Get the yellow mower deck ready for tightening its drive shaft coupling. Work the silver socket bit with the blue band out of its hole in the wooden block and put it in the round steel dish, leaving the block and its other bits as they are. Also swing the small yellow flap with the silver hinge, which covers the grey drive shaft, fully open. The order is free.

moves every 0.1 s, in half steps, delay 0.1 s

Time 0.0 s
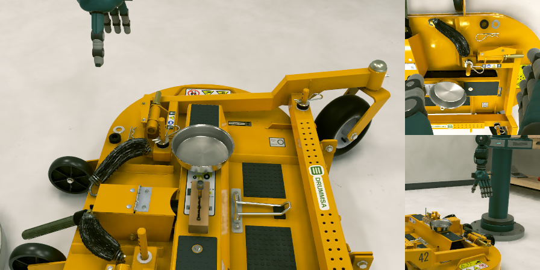C541 R448615466500600500505500600126t500424645i535574647m512574647r488574647l465574647

hold
Ri500503499l500503499
Ri500511495l500511495
Ri500517491l500517491
Ri500519489l500519489
Ri500514491l500514491
Ri500512491l500512491
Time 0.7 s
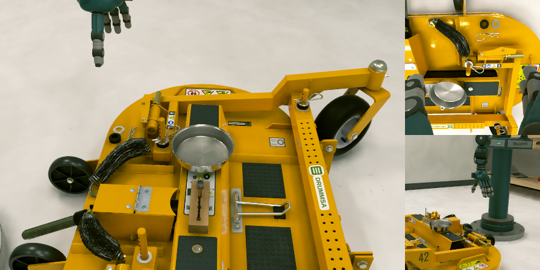C541 R448615466500600500505500600126t500424645i535591638m512574647r488574647l465591638

Ri500509493l500509493
hold
Ri500504497l500504497
R505504493500504500500t500504500m500496500r500496500
R514508482501512498500t500507500m500493500r500493500
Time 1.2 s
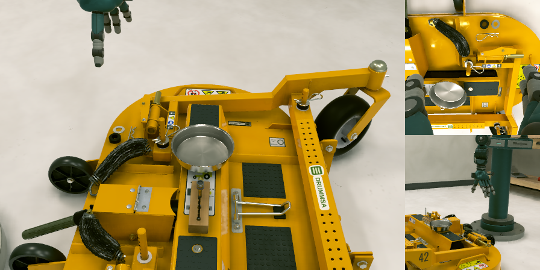C541 R448615466500600500505500600126t500424644i535602629m512574647r488574647l465602629

R527514464501524498500t500510500m500490500r500490500
R538520449501534498500t500511500m500490500r500490500
R546526439500540496500t500510499m500490499r500490499
R549526436500542496500t500508499m500489499r500489499
R548528436502542496500t500506500m500489500r500489500
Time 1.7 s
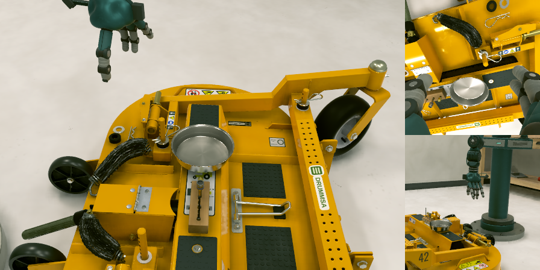C541 R458620454502600500532499595103t500437645i535603629m512558647r488558647l465603629

R548528434502544494500t500506499m500489500r500489500
R548528436502544494500t500507499m500489500r500489500
R548526436502544496500t500508499m500488500r500488500
R550526435502544496500t500509500m500495500r500495500
R548528434504544495500t500510500m500495500r500495500
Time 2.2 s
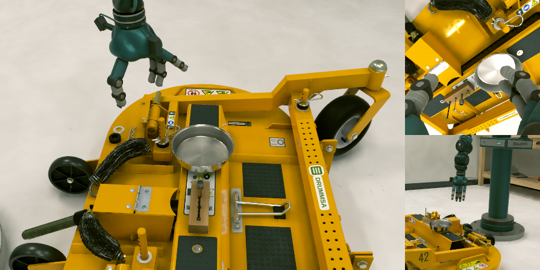C541 R471628437505600500567496574079t500445644i535603629m512542646r488542646l465603629

R548528434504542495500t500510500
R548528434504542495500t500511500
R550528435504544495500t500505500i500498501m500494500r500494500l500498501
R548528436504542495500t500499500i500500499m500499500r500499500l500500499
R548530436504542495500t500501500i500501500l500501500
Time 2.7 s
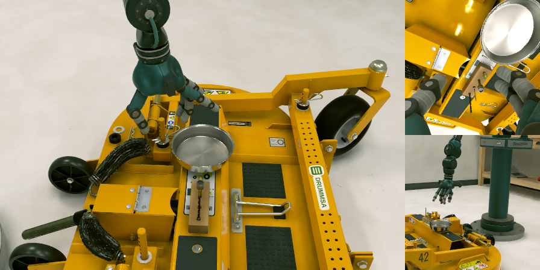C541 R484635419509600501591491541064t500455645i535601630m512537646r488537646l465601630

R548532436504542495500
R545534437504540495500t500504500
R543536440504538495500m500501500r500501500
R537532451504534495500
R529524464503524497500
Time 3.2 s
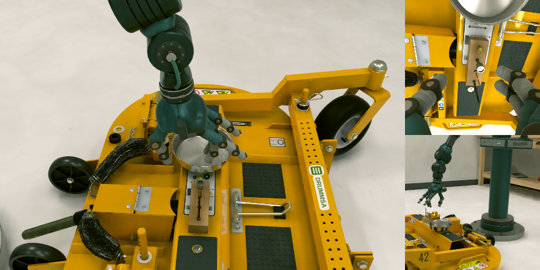C541 R496644403513599501599487505063t500457645i535603629m512538646r488538646l465603629

R518514479503514499500
R507506490501506498500
hold
hold
R501502503
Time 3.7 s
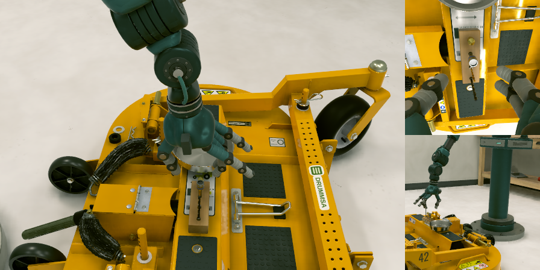C541 R499646399514599501599486496062t500458645i535603629m512539646r488539646l465603629

R503512503t500504500m500496500r500496500
R505526504t500507500m500493500r500493500
R505534504500502500500t500510500m500490500r500490500
R505534504t500512500m500488500r500488500
R504530502t500512500m500488500r500488500
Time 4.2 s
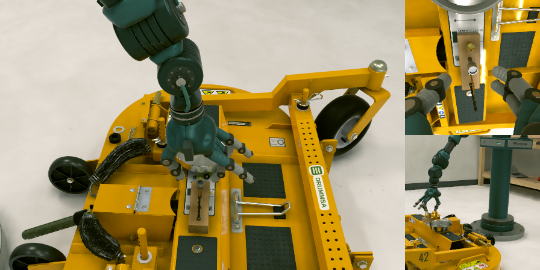C541 R500652400514599501599486495049t500464645i535603629m512532647r488532647l465603629

R502528501t500511500m500495500r500495500
R500524500t500506500m500496500r500496500
R500522500m500499500r500499500
Rt500505498i500499502m500495499r500495499l500499502
R500504500t500502500i500500501m500499500r500499500l500500501
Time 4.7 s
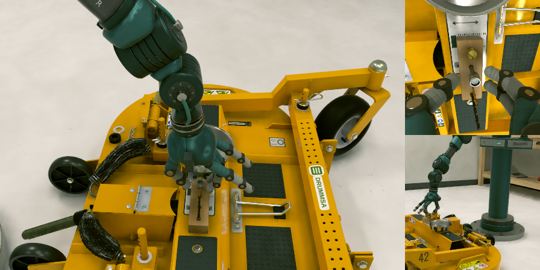C541 R501659400514599501599486495031t500474645i535603629m512523646r488523646l465603629

Rt500505499i500499501m500498500r500498500l500499501
Rt500508498i500497503m500495499r500495499l500497503
Rt500502500i500501499m500499500r500499500l500501499
Rt500504500m500496500r500496500
Rt500503501m500497501r500497501
hold
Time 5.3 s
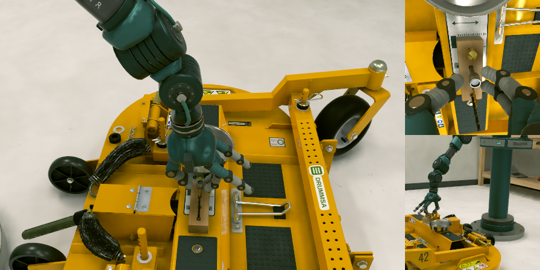C541 R501659400514599501599486495021t500479644i535602630m512519646r488519646l465602630

Rt500504500m500496500r500496500
R500502500t500504500m500495500r500495500
Rt500504500m500495500r500495500
Rt500504500m500495500r500495500
Rt500504500m500495500r500495500
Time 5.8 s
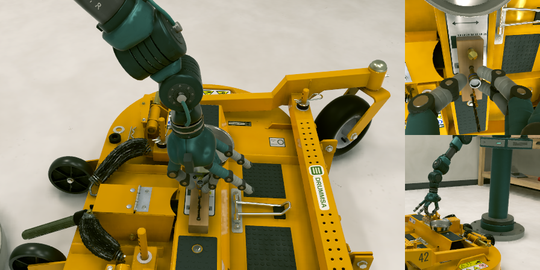C541 R501659400514599501599486495011t500484644i535603629m512513647r488513647l465603629

Rt500499500m500495500r500495500
Rt500501499m500499499r500499499
Rt500504498i500498502m500497498r500497498l500498502
Rt500509497i500494505m500496498r500496498l500494505
Rt500509497m500495498r500494498
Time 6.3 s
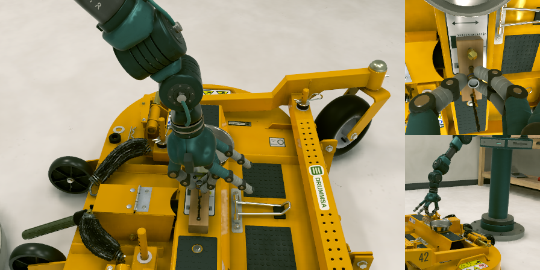C541 R501659400514599501599486495007t500484644i535603629m512510647r488510647l465603629

R500498500i500494505l500494505
R500492500i500494505m500494497l500494505
R500486500i500494505l500494505
R500482500i500493505l500493505
R500480500
